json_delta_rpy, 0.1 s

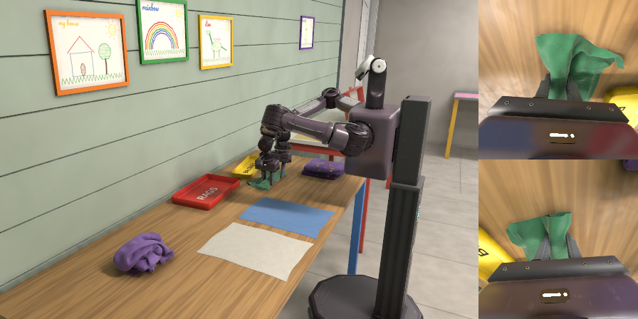R 512 -80 796, -1 16 -99, -100 1 1, 30. L 511 36 796, -1 -16 -99, 100 -1 -1, 29. Base. Camera -280 1641 1486, 49 -82 -31, -86 -51 0

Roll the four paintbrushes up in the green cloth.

{"right": {"position": {"x": 1.0, "y": -0.1, "z": 0.3}}, "left": {"position": {"x": 0.9, "y": 0.5, "z": 0.0}}}
